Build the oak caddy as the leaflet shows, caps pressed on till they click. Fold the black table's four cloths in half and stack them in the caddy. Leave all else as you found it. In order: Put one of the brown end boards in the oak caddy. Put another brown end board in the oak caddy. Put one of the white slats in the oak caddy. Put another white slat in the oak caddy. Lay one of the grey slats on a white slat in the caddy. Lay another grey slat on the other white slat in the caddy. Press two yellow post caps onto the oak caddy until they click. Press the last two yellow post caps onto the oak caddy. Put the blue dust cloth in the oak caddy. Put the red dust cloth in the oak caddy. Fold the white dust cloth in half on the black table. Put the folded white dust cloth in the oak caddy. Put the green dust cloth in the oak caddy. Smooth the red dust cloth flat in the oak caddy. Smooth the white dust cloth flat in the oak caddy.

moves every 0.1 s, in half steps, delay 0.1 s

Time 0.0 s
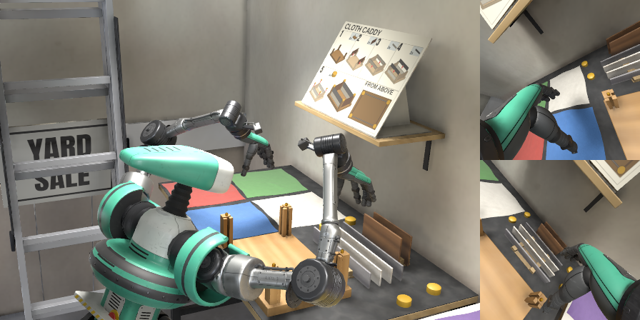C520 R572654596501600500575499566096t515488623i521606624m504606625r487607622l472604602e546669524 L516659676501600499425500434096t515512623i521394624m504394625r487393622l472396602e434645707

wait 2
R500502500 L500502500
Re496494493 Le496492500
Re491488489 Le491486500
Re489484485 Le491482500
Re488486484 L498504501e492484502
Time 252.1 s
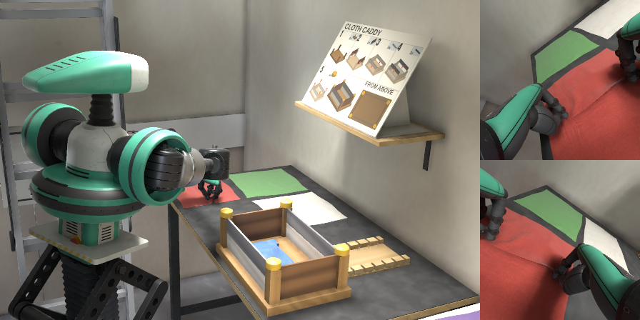C520 R472712740497599512593499537000t513545620i522542623m507557622r490540560l479540555e483645648 L460711778506599489407502462000t512453618i522459622m505443622r490458556l478458551e377650717

R500480500m499487494r500501497l500500498 L500480500
R500470500l500501498 L500470500
R500462500t507526485 L500462500
R500458500r499501499l500501499 L500456500
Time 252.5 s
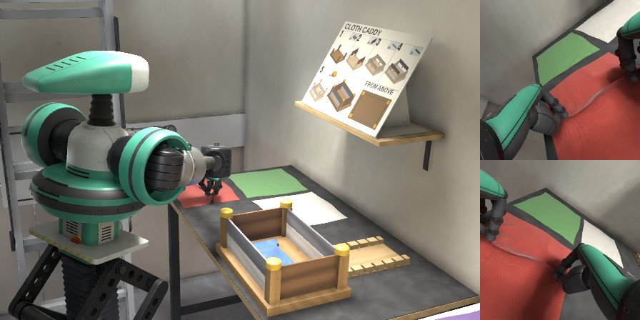C520 R472707740497599512593499537000t513546620i522542623m507557623r491541557l479540552e484643647 L460706779506599489407501462000t513452618i522459622m505444622r490457556l478458551e376648718

R502456499l500501499 L500454500
R499456498r499502499 L500456500
R499456498 L500456500
R500456500 L500454500
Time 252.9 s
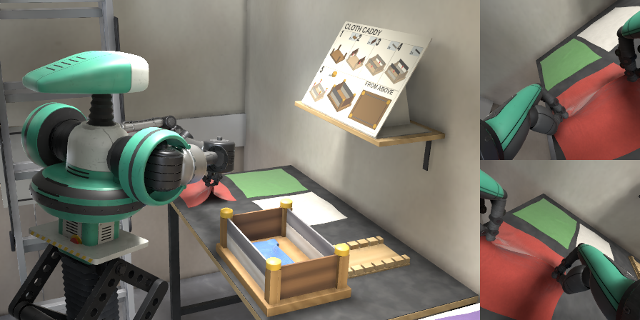C520 R472698740497599512593499538000t513546620i522542623m507557623r490542556l478541551e486639647 L460697779506599489407502462000t512452618i522459622m505444622r490457556l478458551e374645719

R500454500 L500456500
R500456500 L502456499
R502456499 L500456500
R500456500 L500456500
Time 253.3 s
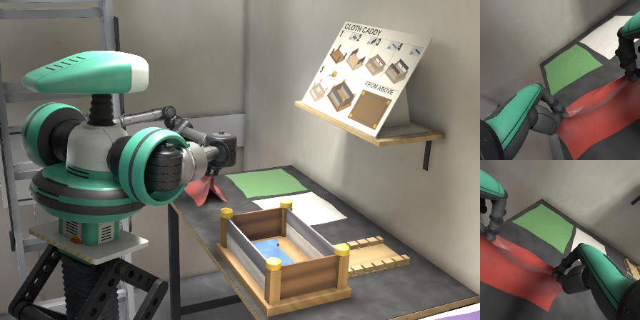C520 R473688740497599512593498537000t513546620i522542623m507557623r490543556l478541551e488634647 L460687778506599489407502462000t512452618i522459622m505444622r490457556l478458551e372642720

R500456500 L500454500e496476505
R499456498 L500456500
R500456500 L500456500
R500456500 L500456500
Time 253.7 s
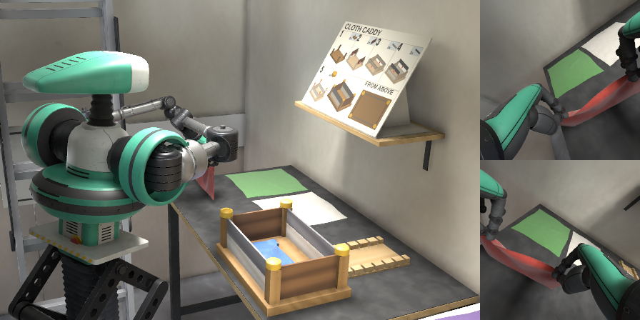C520 R473678740497599512593498538000t513546620i522542623m507557623r490543556l478541551e489630647 L460677779506599489407501462000t513452618i522459622m505444622r490457556l478458551e372637721

R500460500 L500460500
R499466498 L500464500
R499474498 L500474500
R500482500 L500482500
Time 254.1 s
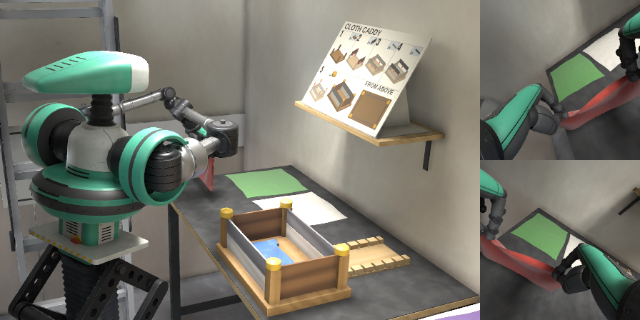C520 R473670740497599512593498538000t513546620i522542623m507557623r490543556l478541551e489626648 L460669779506599489407501463000t513452618i522459622m505444622r490457556l478458551e372634721

L500490500
R500496500
hold
hold
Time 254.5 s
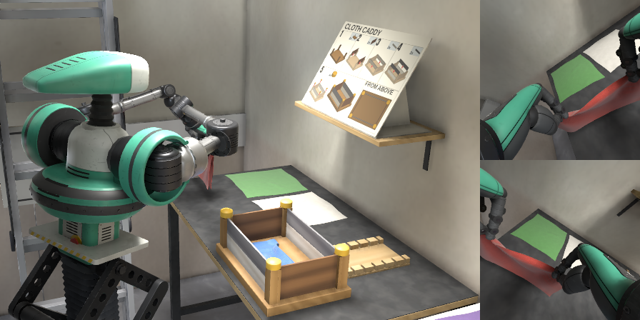C520 R473669740497599512593498538000t513546620i522542623m507557623r490543556l478541551e489624648 L460667779506599489407502463000t513452618i522459622m505444622r490457556l478458551e373633722

hold
hold
hold
L499500498
